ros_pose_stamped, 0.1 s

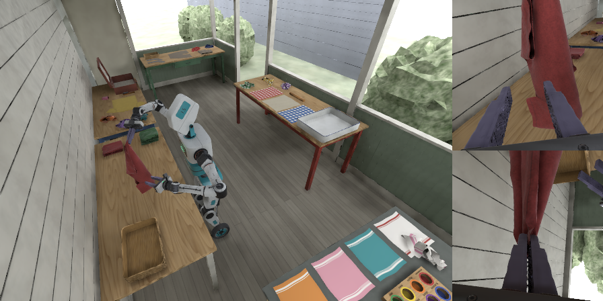R 509 -18 591, 50 73 -47, -82 57 0, 3. L 461 180 357, 56 -80 -21, -82 -58 0, 47. Base. Camera 389 1420 1506, -31 -71 -64, -90 44 -5
right_pose: {position: {x: 0.5093, y: -0.0184, z: 0.5909}, orientation: {x: -0.398, y: 0.759, z: 0.240, w: 0.456}}
right_gripper: {position: 0.0032}
left_pose: {position: {x: 0.4612, y: 0.1799, z: 0.3568}, orientation: {x: 0.690, y: -0.356, z: 0.559, w: 0.291}}
left_gripper: {position: 0.0473}
base: {forward: 0.0000, left: 0.0000, turn_left: 0.000}

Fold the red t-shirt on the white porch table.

right_pose: {position: {x: 0.5093, y: -0.0184, z: 0.5911}, orientation: {x: -0.398, y: 0.759, z: 0.240, w: 0.457}}
right_gripper: {position: 0.0056}
left_pose: {position: {x: 0.4612, y: 0.1798, z: 0.3569}, orientation: {x: 0.690, y: -0.356, z: 0.559, w: 0.291}}
